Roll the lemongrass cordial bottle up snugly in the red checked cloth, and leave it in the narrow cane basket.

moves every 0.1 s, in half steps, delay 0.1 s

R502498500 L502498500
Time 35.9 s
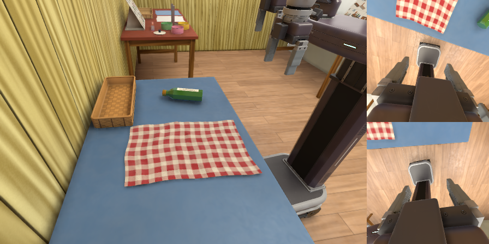C539 R582552461501600501473500596094e620439475 L574560396500600500473500596094e619449395

B503502499
B509506497
B518512495
B527518492
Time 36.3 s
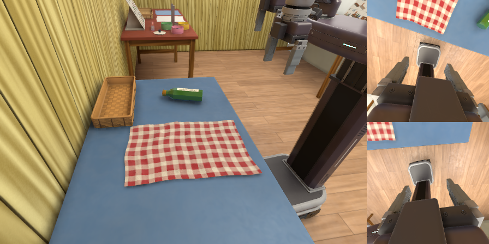C539 R581552460501600500473500596094e619439474 L572559395500600499474501596094e617449393

B536523489
B544528487
B549531485
B553534484
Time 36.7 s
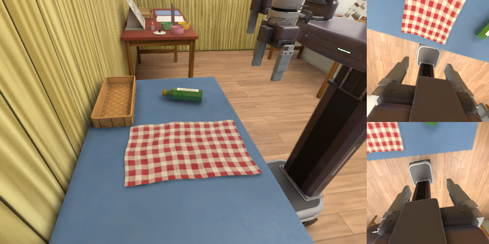C539 R568552447501600500477500597094e609439462 L558559383500600500477500597094e605449382

B556536483
B557537483
B557536483
B554534484
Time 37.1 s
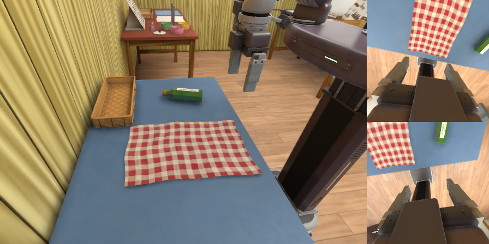C539 R549552431501600500482500598094e591439444 L536560368500600500482500598094e583449364

B550532485
B546530486
B539525488
B531520490
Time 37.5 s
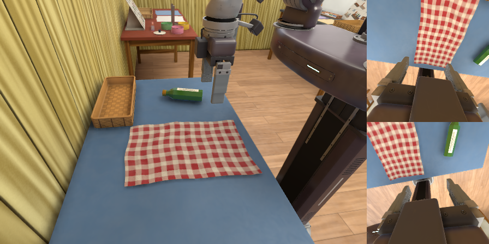C539 R532552417501600501486500599094e574438429 L515560355501600500486500599094e562449349

B523515493
B514509496
hold
hold
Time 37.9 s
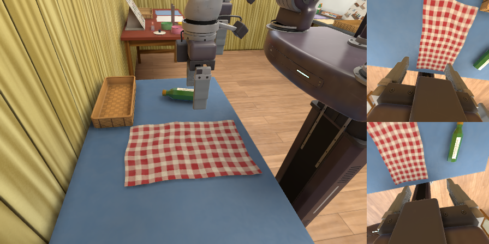C539 R525552412501600501488499599094e566438421 L507560350501600500488500599094e552449342

hold
hold
hold
hold
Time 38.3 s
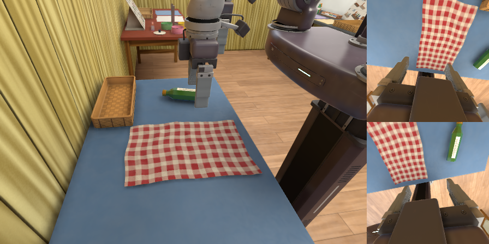C539 R526552413501600500488500599094e565439421 L508559351500600500488500599094e552449342

hold
hold
hold
R501506506 L495510493500512500500
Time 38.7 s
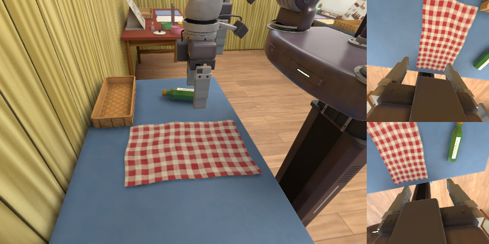C539 R525552413501600500488500599094e565439421 L508560350500600500488500599094e552449342

R496516511500502500500 L483524484500526500495
R488528518500504500500 L476532478500532500500
R484536525500504500500 L476532478500534500497
R485544532500506500500 L478534479500536502500
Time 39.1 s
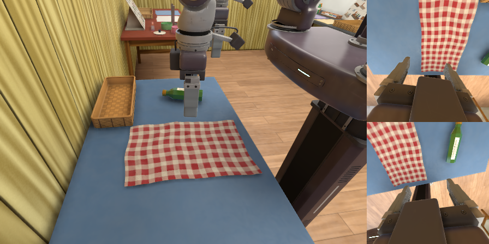C539 R523556416501600500490500599094e562440422 L504565347501600500507500600086e547453341

R484546535502506502500 L478532479500538502500
R486548538502506502500 L478532477500536502500
R484550537502506502500 L478532477500536502495
R482550537502506502500 L478532479500536502500
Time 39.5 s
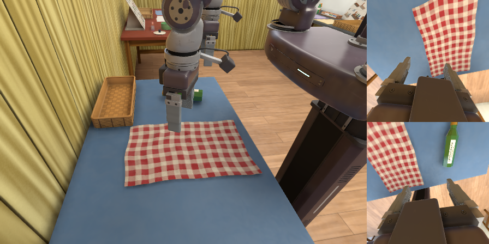C539 R520567423501600500494500600094e551446424 L499572342500600500533500594081e541459339

R482550537502506502497 L478534479500536500497
R484550537500506500500 L478534479500536500500
R484548535500506500500 L478532477500536502500
R484548535502506502500 L478532477500536502500
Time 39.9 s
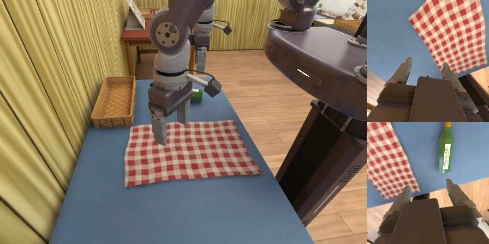C539 R516578431502600500498500600091e540454428 L493580338501600500558500582078e535466336

R482550537502506502500 L476532478500536502495
R484550537502506502500 L476532478500536502500
R482550537502506502497 L476534476500536502500
R482548537502506502497 L478534477500536500500
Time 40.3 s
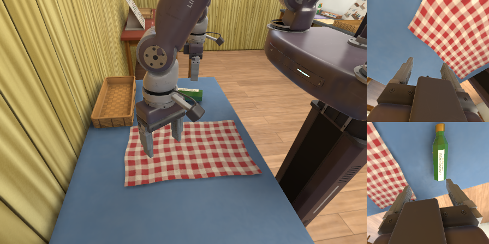C539 R512589439501600500503500600089e532463434 L488587333500600500578500563073e530473334

R484548535500506500500 L478532477500536500495
R484548535500506500500 L478532479500536502500
R484546535502506502500 L478532479500536502497
R485540530502506502500 L478534477500536502500
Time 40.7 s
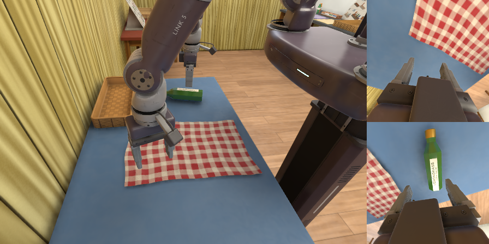C539 R508600446501600500507500600088e526474441 L483595328500600500592500540065e526481331

R489532522 L478532477500536502500
R493520515500504500500 L482528480500532502500
R496510509 L487520485500524502500
R499504504 L493510492500514502500
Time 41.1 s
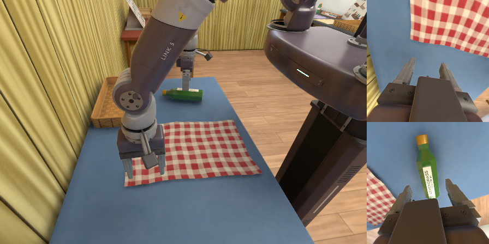C539 R505606451501600499511500599088e523481445 L478602324500600500599500516065e523490328

L498502498
hold
hold
R502498500
hold
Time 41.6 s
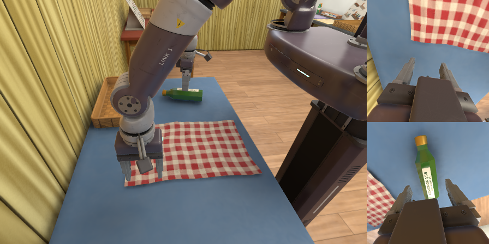C539 R505607451500600500511500599088e522482446 L477603324500600500599500512065e522492327

L502498498
L504496499
hold
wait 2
R504520499
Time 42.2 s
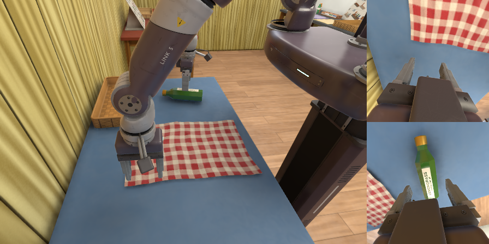C539 R505607451500600500511500599088e522482446 L477602324499600500599501512065e522491327

R506542499
R506554501
R506554501
R504550499
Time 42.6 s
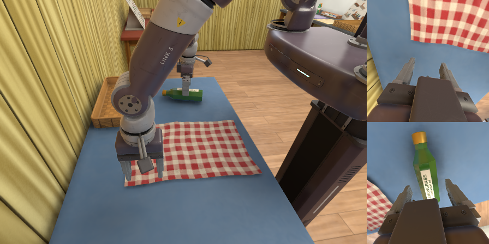C539 R506615452501600500511500599088e520489447 L477602323499600500599501512065e522491327

R502540498 L502498498
R502522498
hold
hold
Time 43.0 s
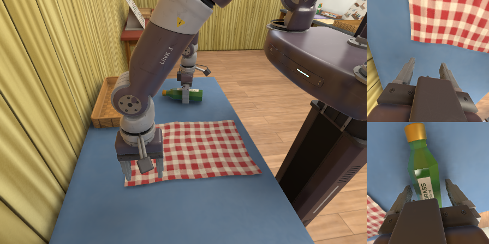C539 R506623452501600500511500599088e518497447 L477602323500600500599500512065e522491327

R502498500502500502460
R502498500502500502460
R502498498500500500460
R500496498500500500490
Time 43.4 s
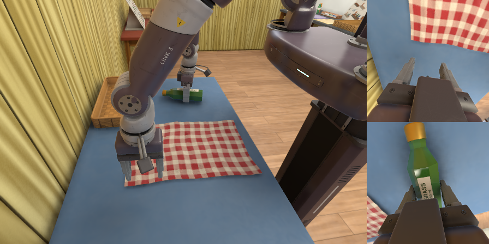C539 R506624452500600500511500599059e518497447 L477602323500600500599500512065e522491327

R502496498500500500490
R502496500500500500490
hold
hold
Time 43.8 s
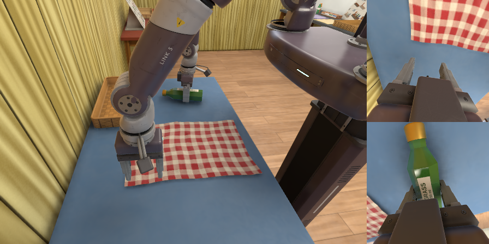C539 R506624452500600500511500599059e518497447 L477602323500600500599500512065e522491327

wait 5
R502494498
hold
R502494498
R502494498
hold
R502492498
R502470498
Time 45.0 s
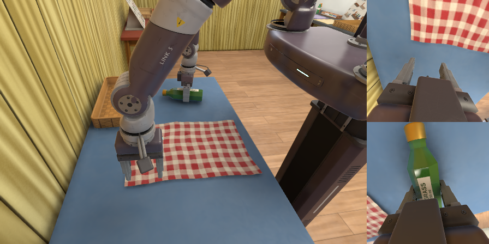C539 R506623452500600500511500599059e518497447 L477602323500600500599500512065e522491327

R501446496
R499440484500494500500
R501450467500484500500
R499468457500474500500
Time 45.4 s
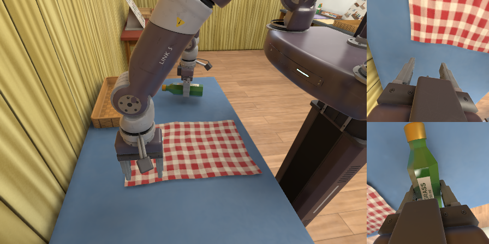C539 R506615450500600500509500600059e520489445 L477602324500600500599500512065e522491327

R498484453500466500500
R497492448500462500500
R498494442500462500500
R499496440500462500500
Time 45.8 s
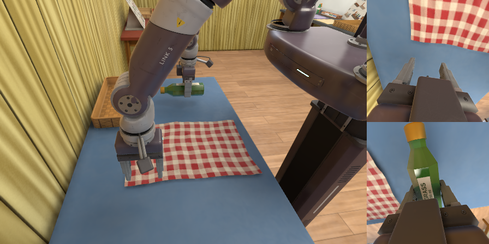C539 R505611441500600500486500599059e520485437 L477602323500600500599500512065e522491327

R499496440500462500500
R499496440500462500500
R498496442500462502500
R498496442498460502500
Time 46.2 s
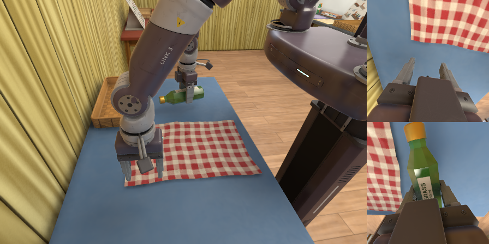C539 R504611428500600501459500591059e519485427 L477602323500600500599500512065e522491327

R499496440498462500500
R497496440500462500500
R499496440500462500500
R498496442500462500500
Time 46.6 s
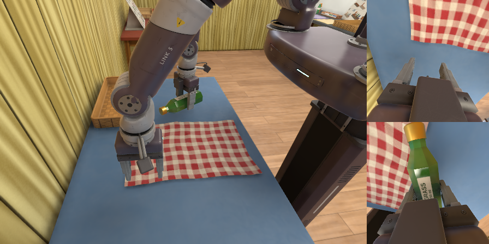C539 R503611416500600500435500576059e519485417 L477602323500600500599500512065e522491327

R496496442500462502500
R497496440500462502500
R498496442500462500500
R498496442498462500500
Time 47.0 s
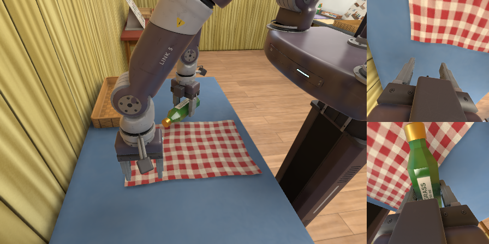C539 R502611404500600501416500554059e520486408 L477602323500600500599500512065e522491327

R498496442498462500500
R496496442500462502500
R498496442500462502500
R498496442498462500500
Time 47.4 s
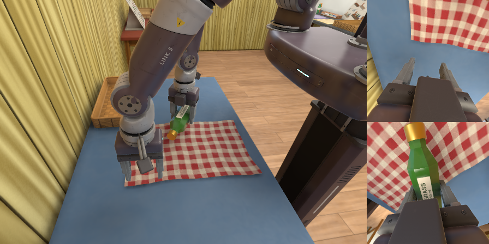C539 R501611391500600501404500528059e522487399 L477602323500600500599500512065e522491327

R498496444498462500500
R498500453500462500500
R499504459500464502500
R499518465498476502500
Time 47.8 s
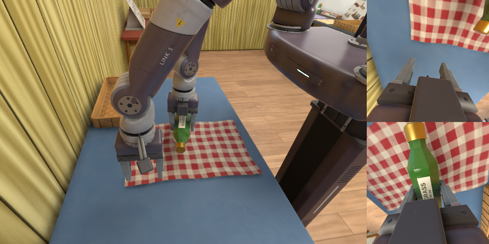C539 R500611380500600501400500500059e524489392 L477602323500600500599500512065e522491327

R500532471498488500500
R501542484500496500500
R501542496
R502526500
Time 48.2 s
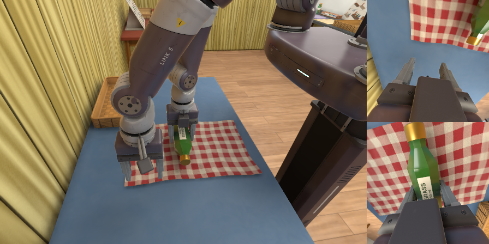C539 R500619374500600501401501487059e524497387 L477602323499600500599500512065e522491327

hold
hold
R502494502
hold
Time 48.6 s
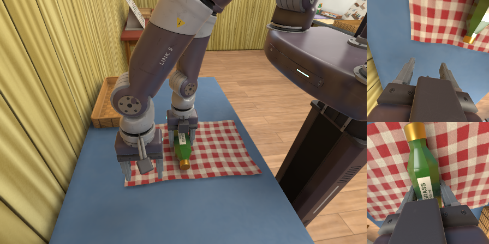C539 R500622374500600500401500488059e523500387 L477602323500600500599500512065e522491327

R500496502
R500498502
hold
hold
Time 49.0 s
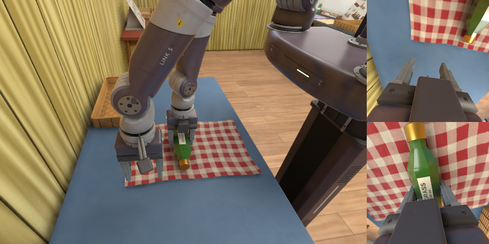C539 R500623374500600500401500488059e523501387 L477602323500600500599500512065e522491327

hold
R503498503 L499500506
R502502502500500500522 L496500509
L491500512
L488502516
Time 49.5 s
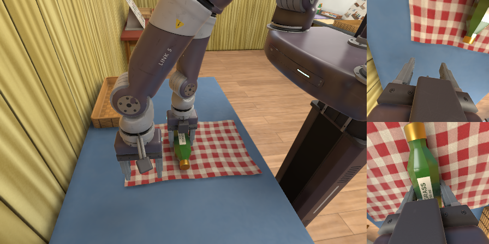C539 R500623374500600500401500488068e523501387 L477603324500600500599500512065e522492328

R504496501 L488504520
R504492501 L485504521
R502472502 L480506524500500500500
R499448504 L480508526
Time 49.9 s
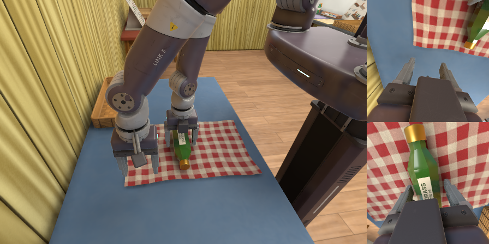C539 R500622374500600500401500488081e523500387 L473604328500600500599500512065e521495330

R488428510 L480512524
R473424521500500500493 L481516520
R447452538 L482522517
R425484551500500500495 L485528513
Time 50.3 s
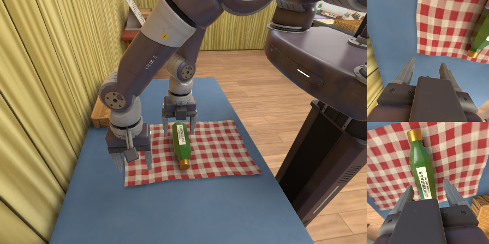C539 R497609376499600500401499488074e524489391 L469607333500600500599500512065e519501333

R416502559 L486530507
R414508559500500500495 L491530502
R413512553 L494526501
R412518546 L496524499
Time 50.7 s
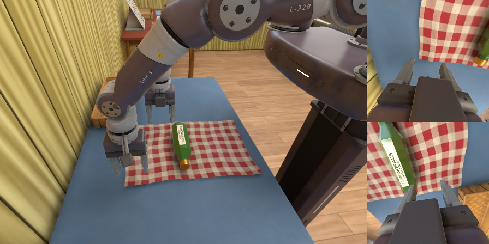C539 R480608387500600499401500488064e517493400 L465613334500600500599500512065e518510334

R416536531 L498520500
R423552514 L498516500
R440550501 L498512500
R460538497502500502500 L500508500
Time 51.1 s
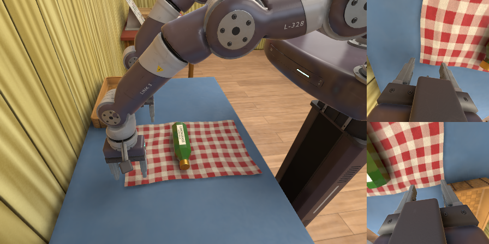C539 R461616394501600499401501487064e510510406 L464618334500600500599500512065e518517334

R482520496
R497506497
hold
L502498498
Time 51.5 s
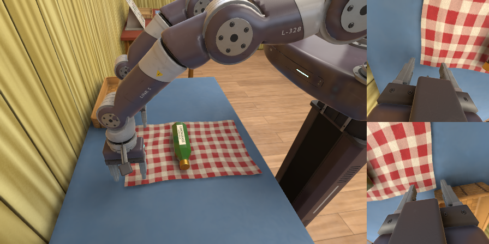C539 R456621394500600500401500487064e510521406 L464619334500600500599500512065e519518334

hold
L502498500
hold
R504498499
